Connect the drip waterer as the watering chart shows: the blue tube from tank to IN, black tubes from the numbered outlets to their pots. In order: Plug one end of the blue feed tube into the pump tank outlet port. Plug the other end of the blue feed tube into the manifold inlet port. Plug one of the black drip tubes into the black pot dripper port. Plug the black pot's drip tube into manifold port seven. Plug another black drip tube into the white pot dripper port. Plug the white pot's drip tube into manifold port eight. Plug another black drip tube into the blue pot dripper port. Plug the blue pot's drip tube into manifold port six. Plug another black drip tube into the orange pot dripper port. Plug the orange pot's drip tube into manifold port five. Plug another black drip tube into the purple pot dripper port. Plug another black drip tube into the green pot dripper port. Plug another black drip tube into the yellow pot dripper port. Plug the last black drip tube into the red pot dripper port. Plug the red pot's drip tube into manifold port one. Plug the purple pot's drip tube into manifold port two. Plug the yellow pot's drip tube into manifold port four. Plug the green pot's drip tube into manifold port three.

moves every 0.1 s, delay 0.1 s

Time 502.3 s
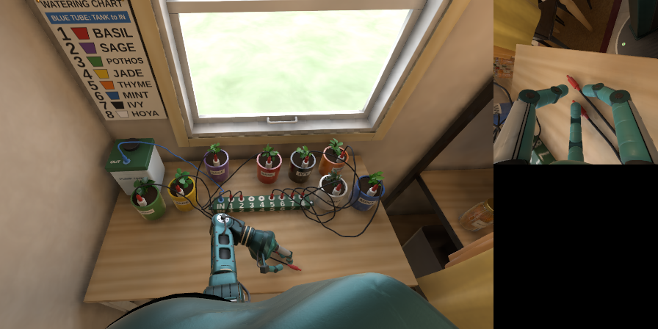C552 R533704310565572478431569523028t500477652i519511652m481511652e490644269 E460552

R518509496500503499500
R515510496
R511510496
R507509496
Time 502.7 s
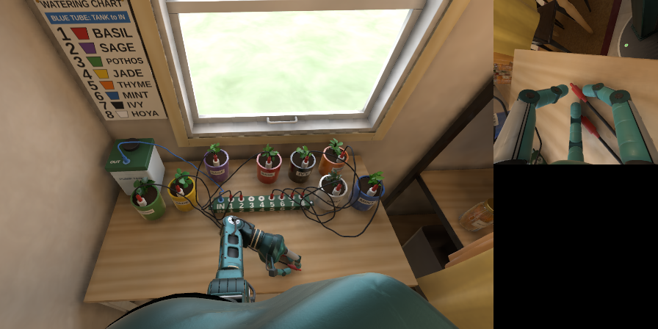C552 R539708308565572476433570526027t500477652i519511652m482511652e492643271 E460552

R503508497m498501501
R501506499
R501505499i503502502
Rm497502502
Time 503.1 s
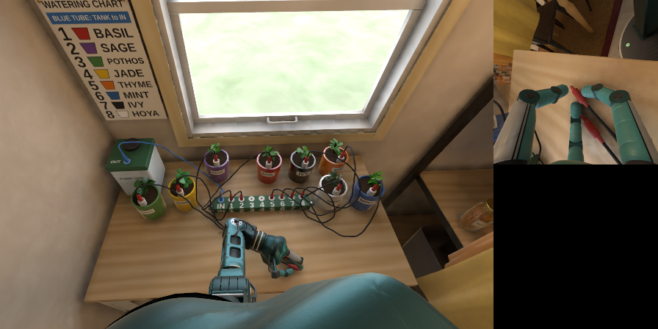C552 R541709308566572476433570526025t500477652i517510651m483510651e493643273 E460552

Ri504502503m496502503
Rt500502500i502501502m499501502
Rt500505500i499499501m502499501
Ri498499501m502499501
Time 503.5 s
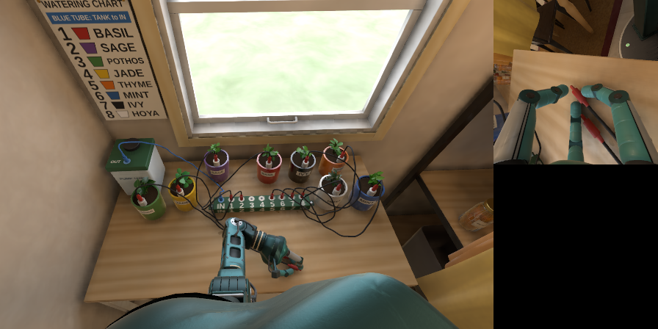C552 R541709308565572476433570526024t500478652i517510651m483510651e493643273 E460552

Rt500505500i498499501m502499501
Rt500505500i499499501m502499501
Rt500505500i503502501m498501501
Rt500505500m497502501
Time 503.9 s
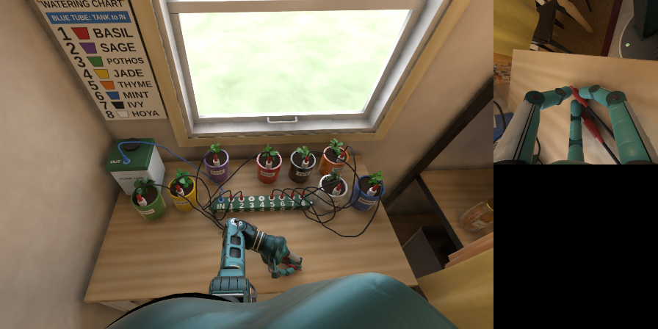C552 R541710308565572476433570526014t500485652i513508651m487507651e493643273 E460552

Rt500501500i501501501m500500501
Rt500507496i491495496m510494495
Rt500517489i478487486m523487485
Rt500527481i466481472m534480471
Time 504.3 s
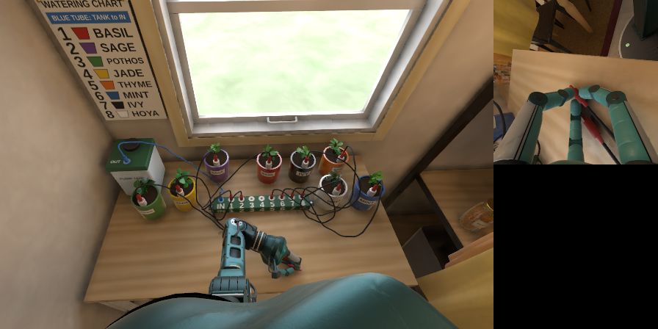C552 R541710308565572476433570526008t500491650i512507650m488507651e493643273 E460552

Rt500523483i465480468m535480467
Rt500520485m535480467
Rt500517488
Rt500515490i466481469m535480467
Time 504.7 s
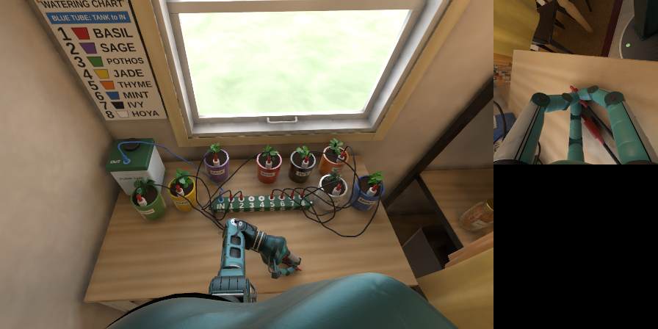C552 R541710308566571476433570526000t500499645i511506650m490506650e493643273 E460552

Ri465481468
hold
Rt500498499
Rt500492500
Rt500488500
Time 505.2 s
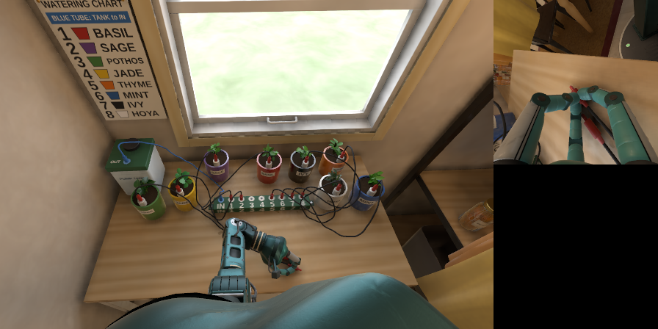C552 R541710308566571476433570526001t500498645i511506649m490506650e493643273 E460552

Rt500494500
Rt500501500
Rt500505500
hold
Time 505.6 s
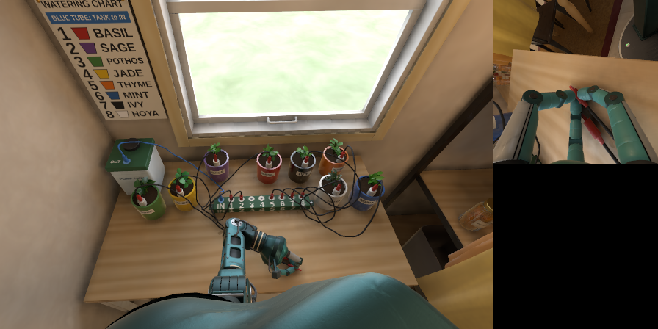C552 R541710308565572476433570526005t500491645i511506649m490506650e493643273 E460552

hold
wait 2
R500498500
R499492500
R498482502
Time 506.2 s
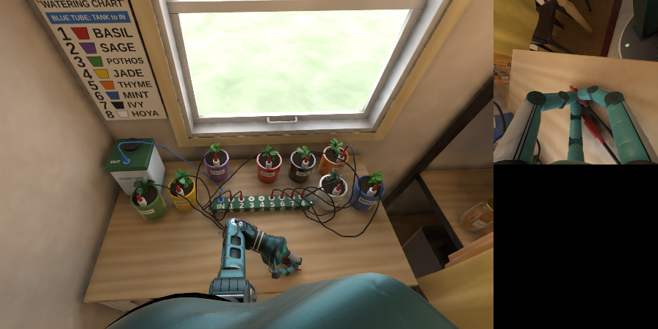C552 R541709308565572476433570525003t500494645i511506650m490506650e493643272 E460552

R497474504502499501500
R497466509506497502500
R498460515510496503500
R498456521516497504500
